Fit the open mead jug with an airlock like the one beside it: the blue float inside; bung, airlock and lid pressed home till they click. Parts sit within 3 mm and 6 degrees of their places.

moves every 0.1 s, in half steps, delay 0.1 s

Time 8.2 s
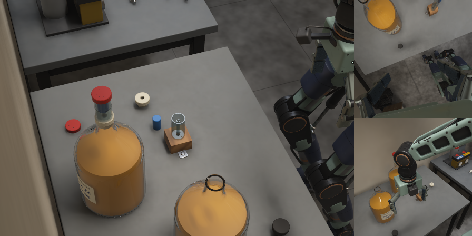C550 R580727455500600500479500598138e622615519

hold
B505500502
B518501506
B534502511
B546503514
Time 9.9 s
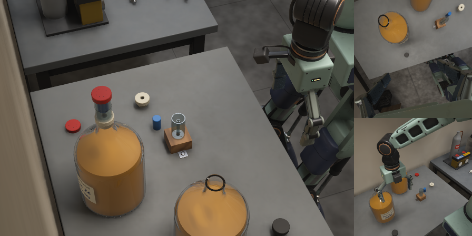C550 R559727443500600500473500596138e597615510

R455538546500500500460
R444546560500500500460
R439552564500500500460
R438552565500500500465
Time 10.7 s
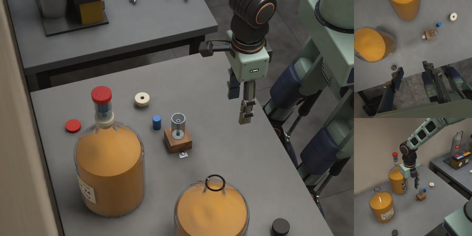C550 R535747469500600500473500596064e588617507

R439552564
R439552564
R439550564
R439552564499502502500
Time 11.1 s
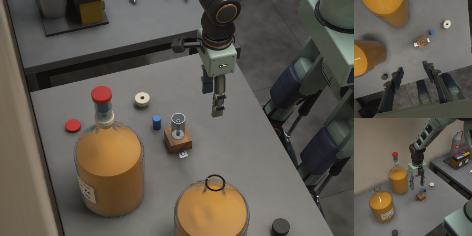C550 R522759483501600500473500596064e576622504

R439552564
R438552565
R439552564
R439552564
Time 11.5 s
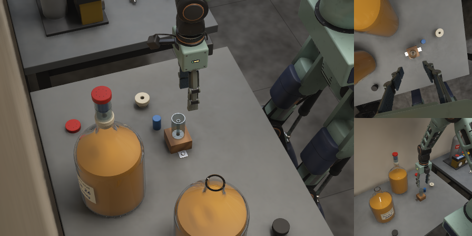C550 R508770497501600500473500596064e561629505

R439550564
R438550565
R438552565e439548525
R441552565e442550528
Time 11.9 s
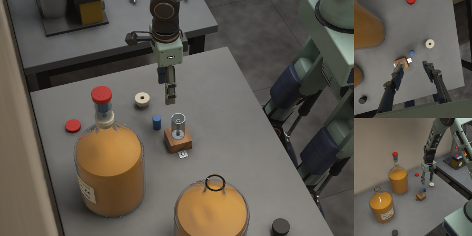C550 R495782512501600500473500596064e545638510

R441552565e444552535
R441548561e450552537
R452540551e461546530
R467528535e475532521
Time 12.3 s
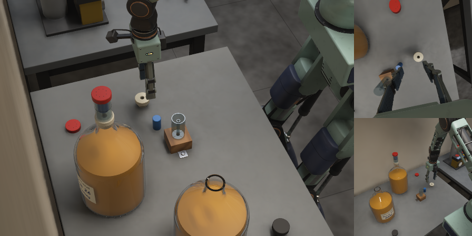C550 R482793526501600500473500596064e533650518

R484514518e488514511
Re498502503
hold
hold
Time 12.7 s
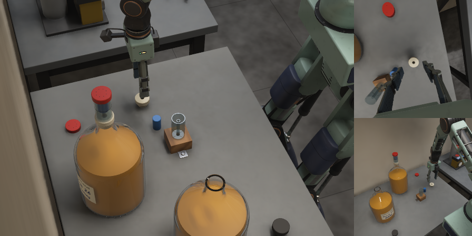C550 R479796529500600500473500596064e529655521

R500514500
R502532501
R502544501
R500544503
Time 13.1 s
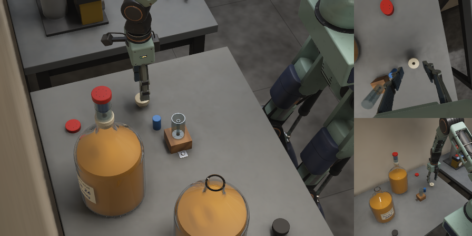C550 R479800529500600500473500596064e528657521

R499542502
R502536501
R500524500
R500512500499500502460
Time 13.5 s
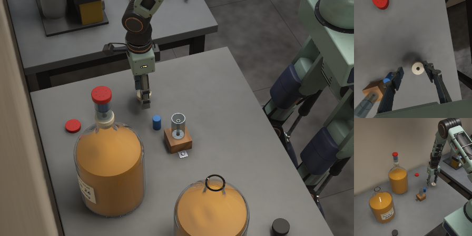C550 R479809530500600500473500596064e524664522

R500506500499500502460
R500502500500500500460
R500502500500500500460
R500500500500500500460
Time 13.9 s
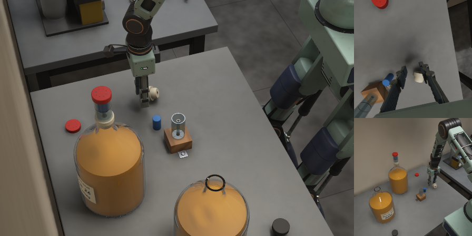C550 R479810529500600500473500596035e524665522

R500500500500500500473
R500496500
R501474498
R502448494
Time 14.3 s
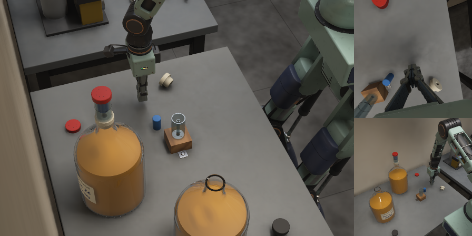C550 R479809529500600500473500596000e524665522

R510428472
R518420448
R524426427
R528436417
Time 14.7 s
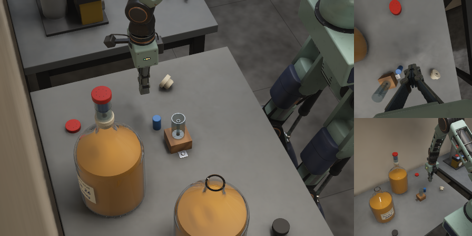C550 R481793521499600500473500596000e531653518

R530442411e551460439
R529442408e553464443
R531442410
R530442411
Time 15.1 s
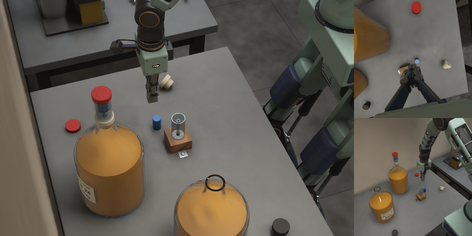C550 R488780502499600500473500596000e542643506

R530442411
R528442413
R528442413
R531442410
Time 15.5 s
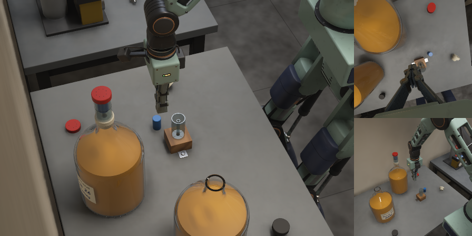C550 R493769485499600500473500596000e554637498

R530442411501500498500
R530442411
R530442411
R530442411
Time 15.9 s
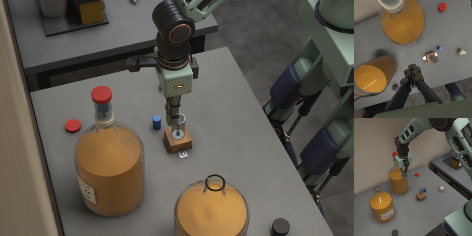C550 R501754463499600500474499596000e564633493

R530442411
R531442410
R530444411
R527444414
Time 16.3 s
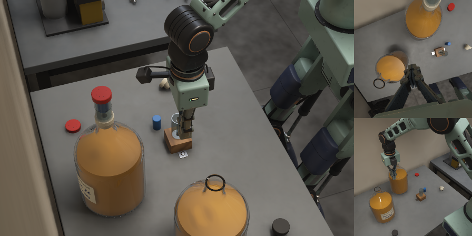C550 R507741443499600500474500596000e571632489

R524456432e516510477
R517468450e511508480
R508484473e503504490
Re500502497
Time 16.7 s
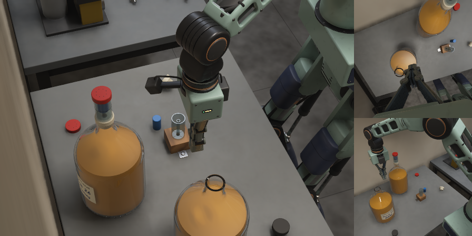C550 R512732429499600500474499596000e574634484

hold
hold
R497512520497508490540
R491524544498516483540
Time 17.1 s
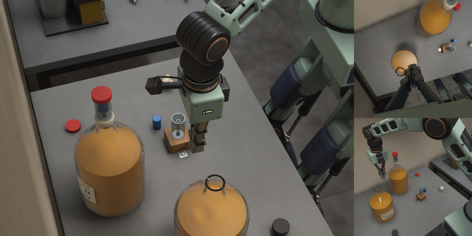C550 R512732429501600500474500597000e574634483

R484538569498520480540
R481548585498520480540
R479554593497520482540
R479554593497520482527
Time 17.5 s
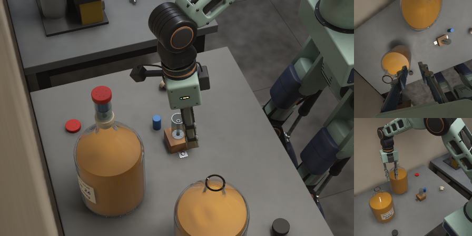C550 R508742445515599497490505599045e567635488

R481552592498520480500
R479552591498520480500
R479552591499520482500
R479552593499520482500e444532525
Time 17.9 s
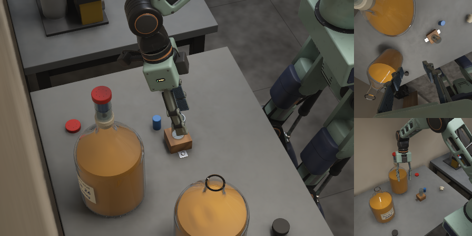C550 R504753466528595491506507600064e556638494

R479552593498520480500e442538528
R481552592497520482500
R479552591498520483500
R479552593499520482500
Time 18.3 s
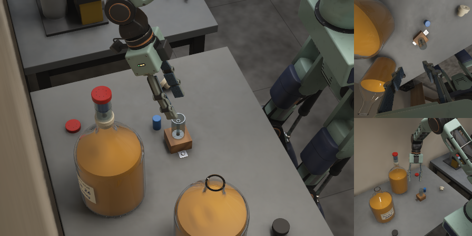C550 R500765486540590484523507597064e542646501

R479554593498520480500
R481552592497520482500
R481552592498520483500
R481552592498520483500
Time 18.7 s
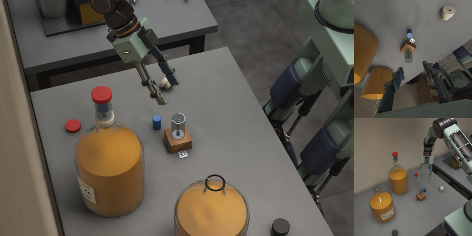C550 R496776507550583475538504592064e528660512

R481552592498518483500
R481552592498514486500
R481554592501508493500
R479554593e482574555
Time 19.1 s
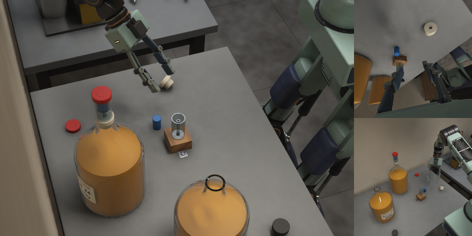C550 R491788527556576468550500587064e518678528

R479552593e488574554
R480552589
R484544574
R488530554
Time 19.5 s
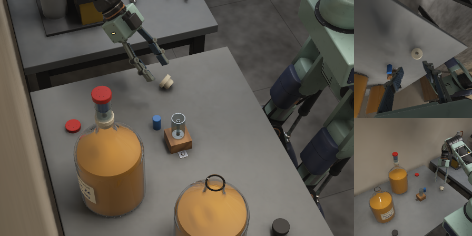C550 R487799547556576468550500587064e515695541

R493514528
hold
hold
hold
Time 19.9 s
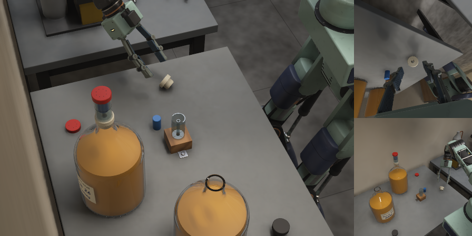C550 R486802552556576468550500587064e516703547

R505512497500502500500
R512522494
R516528492
R517530491
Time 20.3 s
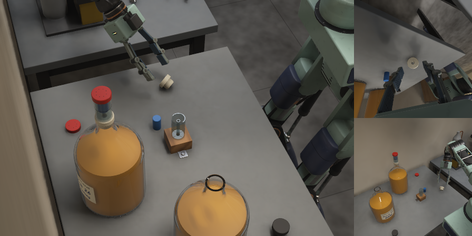C550 R487805551556576467551500586064e516703546

R517528491
R515522491500502500500
R511516493
R504508495
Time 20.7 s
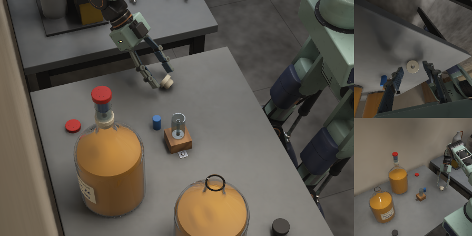C550 R491810550556576467551500586064e516704545

hold
hold
R500500500502500501460
R500500500500500500460
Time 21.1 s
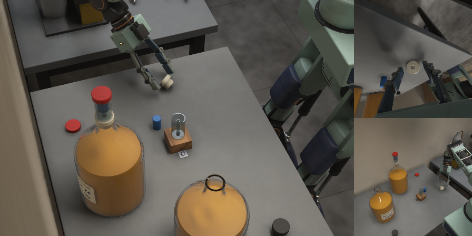C550 R491811549555576467551500586064e515704545

R500500500500500500460
R500502500500500500460
R500500500500500500460
R500500500500500500490
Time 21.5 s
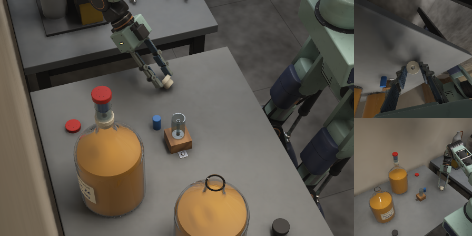C550 R491811549555576467551500586041e515703544

R500500500500500500490
R500500500500500500490
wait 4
R500498500
R500478500
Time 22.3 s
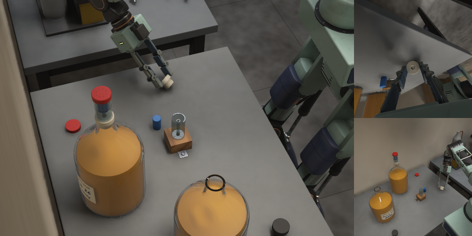C550 R491811549555576467551500586041e515704544

R500454497500498503500
R502430484505492509500
R509416466510486516500e514370427
R514420440514484521500e527364409
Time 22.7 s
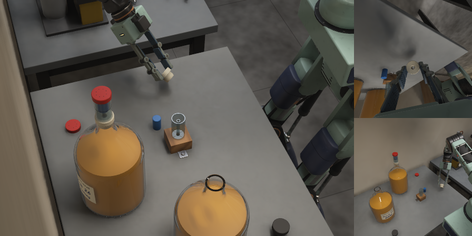C550 R492800547552580471548501588041e516692541

R519438421513484523500e542378406
R521448412511482522500e551394410
R523450411509484520500e558406421
R522450408508484522500e566412427
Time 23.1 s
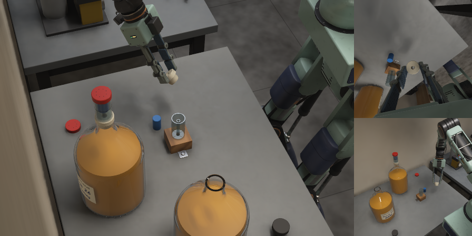C550 R496786530540590484537500593041e524664521

R523452411508484522500e573420433
R523450411507484523500e579428443
R521450409505484522500e583432451
R522450408505484522500
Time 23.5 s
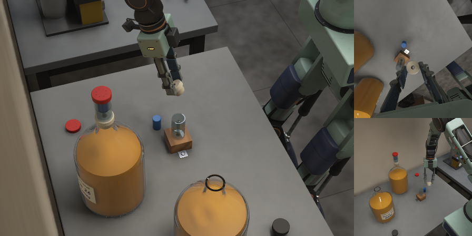C550 R501775510524597494525500597041e541645506

R521452409505484522500
R523452411504484524500
R523452411501484524500
R524452409501484524500
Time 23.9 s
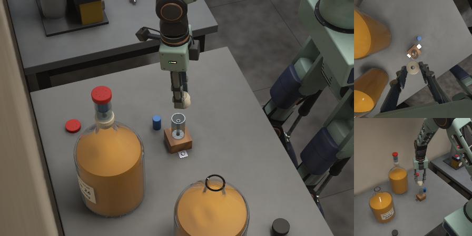C550 R506765490506600499513500599041e559633498

R522452408501484524500
R521450409501484524500
R521450412501484524500
R521452409500484526500
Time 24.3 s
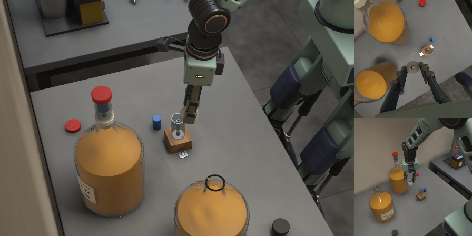C550 R510754470487599500500500600041e577626494

R522452408500484526500e575490483
R524452409499486524500
R522450408496484525500
R522450408496484525500
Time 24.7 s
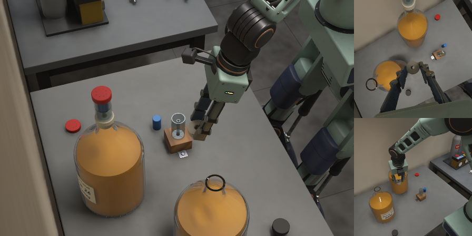C550 R515743449469595496488500599041e593623491

R521454412496486525500
R519464428498490516500
R513474449
R504486475
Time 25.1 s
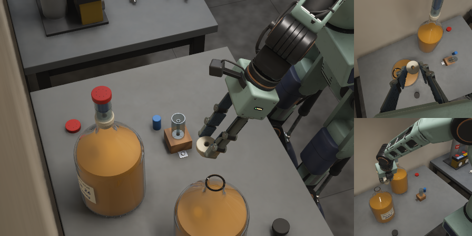C550 R520734432456589491479500598041e604624489

hold
hold
hold
R505502484
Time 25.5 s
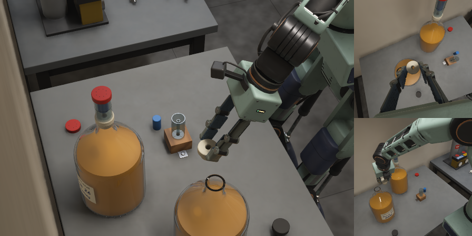C550 R520733430456589490479500598041e604624488

R512502466
R515504456
R515508453
R511510460
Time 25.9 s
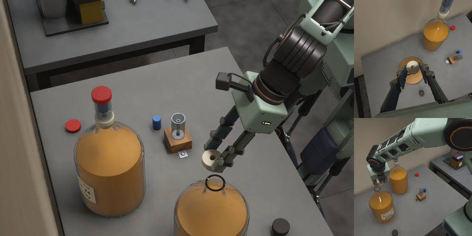C550 R522733423456589491479500598041e605626484

R508510471
R505512484
R503512492
R502512497
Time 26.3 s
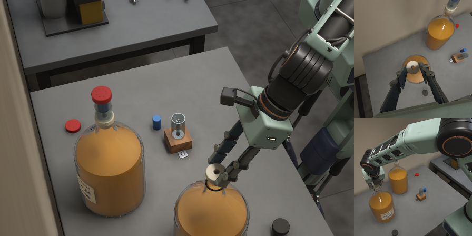C550 R524736417456589491479500598041e606630480

R500514500
R500518500
R500518500
R500516500
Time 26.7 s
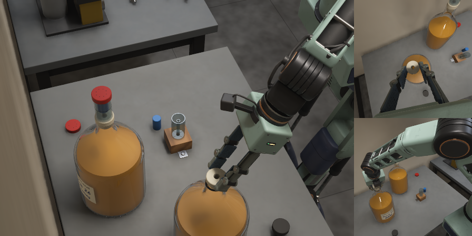C550 R524739417456589491479500598041e605631478

R500512500
R500506500
hold
hold
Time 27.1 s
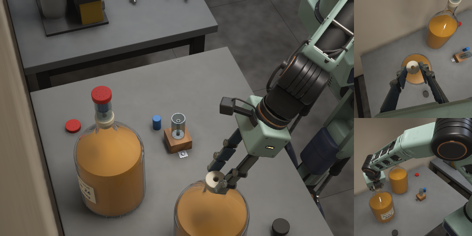C550 R524741417456589491479500598041e605632477

R500500500500500500513
hold
hold
R500500500
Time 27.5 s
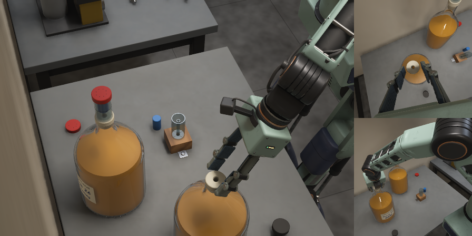C550 R524741417456589491479500598054e605632477

R498498499502500494500
R497494500505500481500
R494490501505500471500
R493488499505500468500
